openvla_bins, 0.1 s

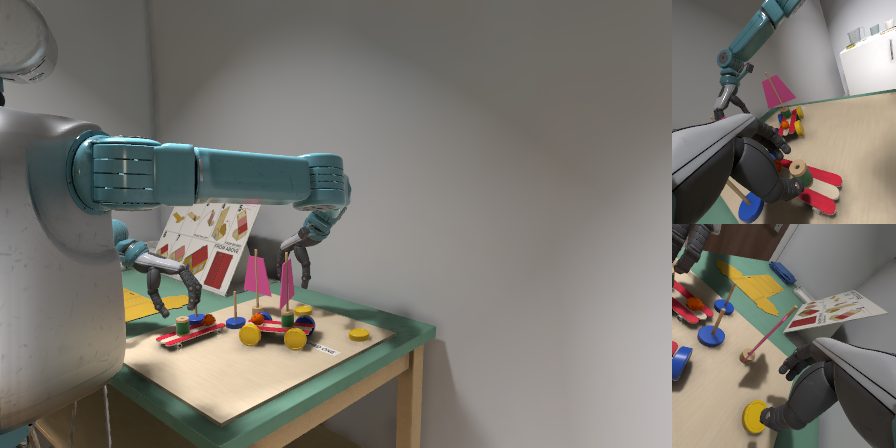R -102 138 1247, -1 98 18, -74 -13 66, 55, tips 15 12 124, 21 82 126, 4 82 126. L -341 181 1092, 28 96 -7, -95 27 -16, 39, tips 15 -20 124, 21 -73 125, 4 -74 125. Base. Camera 462, 0 -98 -18

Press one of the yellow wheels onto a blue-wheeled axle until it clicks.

131 137 129 127 123 129 146 128 128 128 128 128 128 128 128 128 128 128 128 128 128 128 104 128 128 128 128 128 128 128 128 128 128 128 128
